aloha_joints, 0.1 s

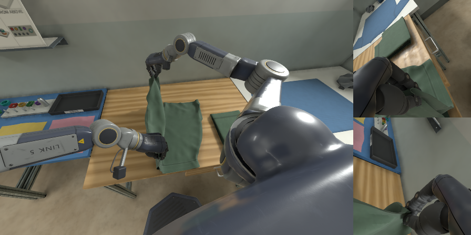R joints 58 89 -81 79 97 -48 -21, 630 -267 397, 27 4 -96, 78 58 24, 0, tips 15 38 125, 22 51 126, 7 49 126, -12 47 122, -27 49 109. L joints 11 104 -113 105 -51 30 136, 290 -95 278, -3 -5 -100, 36 93 -6, 0, tips 15 -40 126, 23 -53 126, 5 -51 127, -12 -47 121, -28 -49 109. Torso joints 573. Base. Head -34 52. Camera 97 -44 768, 51 -35 -79, -56 -83 0
[0.200, 1.813, -1.981, 1.832, -0.897, 0.518, 2.370, 0.00, 0.015, -0.040, 0.126, 0.023, -0.053, 0.126, 0.005, -0.051, 0.127, -0.012, -0.047, 0.121, -0.028, -0.049, 0.109, 1.018, 1.561, -1.417, 1.383, 1.688, -0.832, -0.366, 0.00, 0.015, 0.038, 0.125, 0.022, 0.051, 0.126, 0.007, 0.049, 0.126, -0.012, 0.047, 0.122, -0.027, 0.049, 0.109, 0.573, 0.000, 0.000, 0.000, -0.600, 0.900]

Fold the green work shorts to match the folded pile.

[0.288, 1.823, -1.975, 1.877, -0.901, 0.517, 2.363, 0.00, 0.020, -0.079, 0.105, 0.019, -0.032, 0.116, 0.005, -0.037, 0.120, -0.012, -0.047, 0.121, -0.028, -0.049, 0.109, 0.925, 1.579, -1.434, 1.347, 1.684, -0.812, -0.335, 0.00, 0.020, 0.075, 0.106, 0.019, 0.029, 0.115, 0.005, 0.040, 0.120, -0.012, 0.047, 0.122, -0.027, 0.049, 0.109, 0.572, -0.004, -0.008, -0.037, -0.600, 0.900]
